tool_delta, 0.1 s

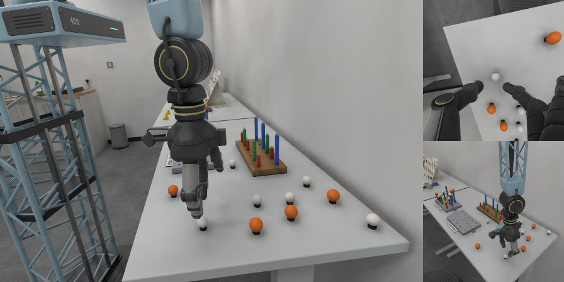R -48 280 452, 0 100 0, 14 0 99, 40, tips 0 -33 176, 30 125 157, 0 30 178, -30 125 157. Camera 364, -3 32 95, 100 8 0

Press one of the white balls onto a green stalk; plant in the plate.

R500502502500500500497t500503500i500500500m500497500r500500500
